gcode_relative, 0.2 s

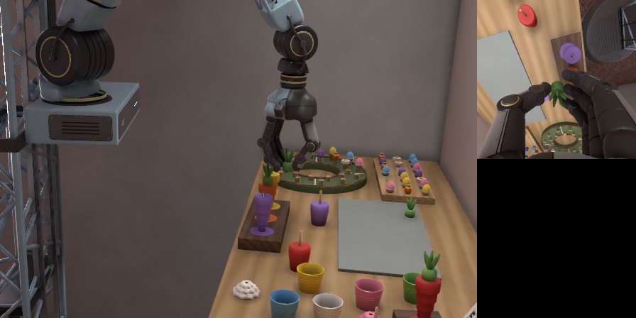R 562 -52 197, 0 0 -100, -90 43 0, 22, tips 0 -22 176, 30 18 177, 0 23 178, -30 17 178. Base. Camera 416 -1494 636, 2 96 -29, 100 -1 3

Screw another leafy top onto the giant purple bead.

G91 G1 X-26.0 Y-10.4 Z-1.2 A0.0 B-0.4 C18.7 S6.1
M100 (thumb) 0.0 2.0 -1.0
M100 (index) 0.0 -1.9 -1.0
M100 (middle) 0.0 -1.1 -0.9
M100 (ring) 0.0 -2.1 -1.3
